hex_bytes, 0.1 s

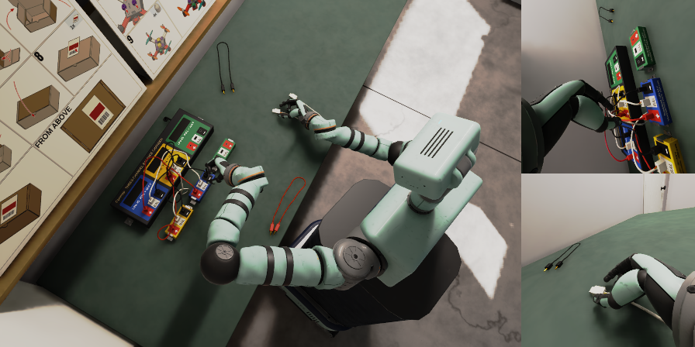R 180 1313 779, -82 55 14, 17 -1 99, 16, tips 12 19 105, 13 59 106, 6 36 62. L -68 1192 462, -61 77 -19, 29 0 -96, 8, tips 13 -24 105, 13 -54 105, 5 -37 62. Base. Camera 1333, 7 93 37, 100 -8 0

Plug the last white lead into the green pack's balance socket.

7F97FE82C800800800CB0800800800800800800800800800800800800800800800E66800800800800800800800800800800800800
